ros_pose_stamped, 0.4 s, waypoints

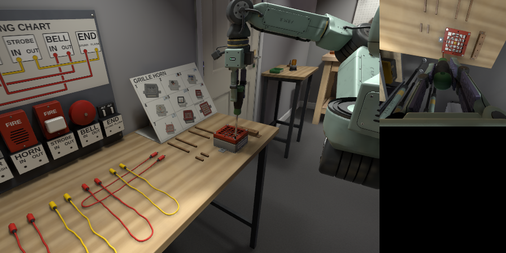R 585 -40 231, 0 0 -100, 37 -93 0, 31. Base. Camera 131 483 449, 73 -52 -44, -60 -80 -6
pose: {position: {x: 0.5852, y: -0.0398, z: 0.2315}, orientation: {x: 0.982, y: 0.191, z: -0.001, w: 0.000}}
gripper: {position: 0.0309}
base: {forward: 0.0000, left: 0.0000, turn_left: 0.000}

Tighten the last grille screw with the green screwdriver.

pose: {position: {x: 0.5870, y: -0.0422, z: 0.2284}, orientation: {x: 0.956, y: -0.294, z: -0.002, w: 0.000}}
gripper: {position: 0.0218}
